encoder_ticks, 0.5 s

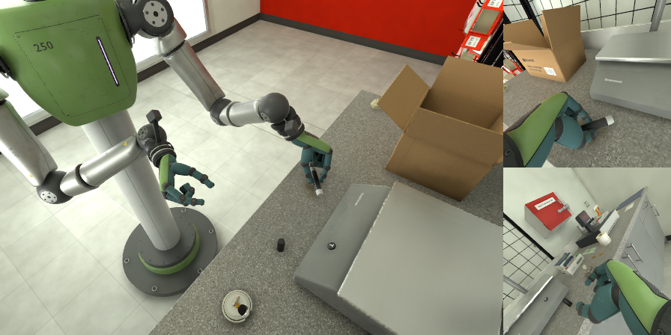R joints 17 -1 -59 108 -54 -76 141, 511 97 104, 80 56 -22, 58 -82 0, 21, tips 15 22 124, 15 72 125, 6 43 75, -10 40 66, -21 39 60. L joints 21 20 2 104 -2 -88 65, 602 382 39, 37 -20 -91, -49 -87 -1, 5, tips 16 -31 125, 16 -58 126, 6 -45 62, -10 -43 56, -22 -41 51. Camera 885 -30 597, -55 39 -74, 59 81 -2
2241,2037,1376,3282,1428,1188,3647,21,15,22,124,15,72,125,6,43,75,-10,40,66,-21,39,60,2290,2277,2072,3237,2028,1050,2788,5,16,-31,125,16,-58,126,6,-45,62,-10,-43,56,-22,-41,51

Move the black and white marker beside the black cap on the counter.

2241,2037,1376,3282,1428,1188,3647,21,15,22,124,15,72,125,6,43,75,-10,40,67,-21,40,60,2276,2323,2081,3238,2238,1117,2602,0,18,-48,120,19,-40,119,6,-45,62,-10,-42,56,-21,-41,51
